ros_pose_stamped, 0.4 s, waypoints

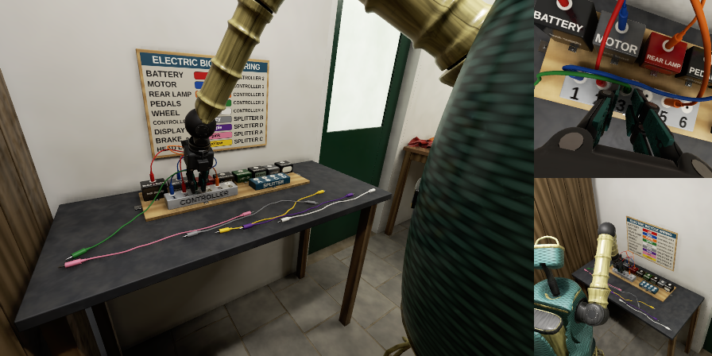R 824 -88 77, 32 -11 -94, -38 -93 -2, 22. Base. Camera 194 378 408, 54 -75 -37, -80 -59 3
pose: {position: {x: 0.8243, y: -0.0878, z: 0.0775}, orientation: {x: 0.966, y: -0.190, z: 0.171, w: 0.023}}
gripper: {position: 0.0217}
base: {forward: 0.0000, left: 0.0000, turn_left: 0.000}

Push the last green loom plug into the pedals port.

pose: {position: {x: 0.8206, y: -0.0860, z: 0.0882}, orientation: {x: 0.966, y: -0.190, z: 0.172, w: 0.023}}
